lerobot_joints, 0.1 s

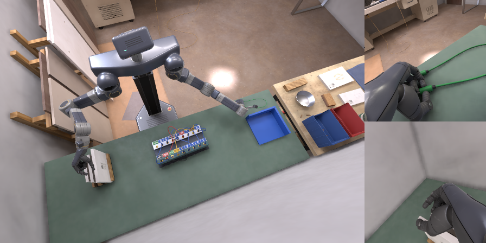R joints 82 80 -62 108 46 -76 107, 556 -430 1176, 73 22 -64, 30 -95 1, 15, tips 15 26 125, 16 68 125, 6 43 74, -10 40 66, -21 39 60. L joints 57 59 -39 37 -7 -98 135, 390 714 855, 9 34 -94, 97 -25 0, 1, tips 18 -35 106, 20 -57 107, 7 -44 68, -10 -40 61, -21 -39 55. Torso joints 590. Base. Camera 784 20 2131, -32 13 -94, 34 94 1
{"right_j1.pos": 82.3, "right_j2.pos": 80.4, "right_j3.pos": -62.4, "right_j4.pos": 107.9, "right_j5.pos": 45.6, "right_j6.pos": -75.7, "right_j7.pos": 107.4, "right_grip.pos": 15, "right_thumb_x.pos": 15.2, "right_thumb_y.pos": 25.7, "right_thumb_z.pos": 124.8, "right_index_x.pos": 15.6, "right_index_y.pos": 67.6, "right_index_z.pos": 125.2, "right_middle_x.pos": 6.1, "right_middle_y.pos": 43.4, "right_middle_z.pos": 74.4, "right_ring_x.pos": -9.9, "right_ring_y.pos": 40.3, "right_ring_z.pos": 65.8, "right_little_x.pos": -21.4, "right_little_y.pos": 39.0, "right_little_z.pos": 60.1, "left_j1.pos": 57.4, "left_j2.pos": 59.2, "left_j3.pos": -39.3, "left_j4.pos": 36.7, "left_j5.pos": -7.2, "left_j6.pos": -98.3, "left_j7.pos": 134.8, "left_grip.pos": 1, "left_thumb_x.pos": 18.0, "left_thumb_y.pos": -34.5, "left_thumb_z.pos": 105.5, "left_index_x.pos": 19.5, "left_index_y.pos": -56.7, "left_index_z.pos": 106.9, "left_middle_x.pos": 6.7, "left_middle_y.pos": -43.7, "left_middle_z.pos": 68.4, "left_ring_x.pos": -9.8, "left_ring_y.pos": -39.9, "left_ring_z.pos": 60.9, "left_little_x.pos": -20.7, "left_little_y.pos": -39.2, "left_little_z.pos": 54.9, "t1.pos": 589.8, "forward.pos": 0.0, "left.pos": 0.0, "turn_left.pos": 0.0}

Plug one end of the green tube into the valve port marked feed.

{"right_j1.pos": 82.2, "right_j2.pos": 80.4, "right_j3.pos": -62.4, "right_j4.pos": 108.0, "right_j5.pos": 45.6, "right_j6.pos": -75.7, "right_j7.pos": 107.5, "right_grip.pos": 16, "right_thumb_x.pos": 15.3, "right_thumb_y.pos": 25.8, "right_thumb_z.pos": 124.8, "right_index_x.pos": 15.5, "right_index_y.pos": 67.2, "right_index_z.pos": 125.1, "right_middle_x.pos": 6.0, "right_middle_y.pos": 43.5, "right_middle_z.pos": 74.6, "right_ring_x.pos": -10.0, "right_ring_y.pos": 40.3, "right_ring_z.pos": 65.4, "right_little_x.pos": -21.1, "right_little_y.pos": 39.0, "right_little_z.pos": 60.0, "left_j1.pos": 57.4, "left_j2.pos": 59.2, "left_j3.pos": -39.3, "left_j4.pos": 36.6, "left_j5.pos": -7.2, "left_j6.pos": -98.2, "left_j7.pos": 134.8, "left_grip.pos": 0, "left_thumb_x.pos": 19.0, "left_thumb_y.pos": -40.5, "left_thumb_z.pos": 102.5, "left_index_x.pos": 20.5, "left_index_y.pos": -48.7, "left_index_z.pos": 102.9, "left_middle_x.pos": 6.7, "left_middle_y.pos": -43.7, "left_middle_z.pos": 66.2, "left_ring_x.pos": -9.9, "left_ring_y.pos": -40.0, "left_ring_z.pos": 58.6, "left_little_x.pos": -20.6, "left_little_y.pos": -39.2, "left_little_z.pos": 53.4, "t1.pos": 589.7, "forward.pos": 0.0, "left.pos": 0.2, "turn_left.pos": 0.0}
